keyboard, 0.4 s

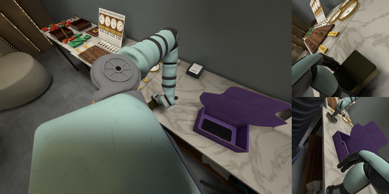R 478 468 -226, 0 100 0, -21 -1 98, 44, tips 13 11 105, 18 68 105, 4 68 105. L 62 646 350, 0 100 0, 58 0 -81, 60, tips 13 -1 105, 17 -73 105, 3 -74 105. Base. Head 63 58. Camera 670, -3 85 52, 100 3 0

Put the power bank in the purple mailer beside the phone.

L> r55 x15
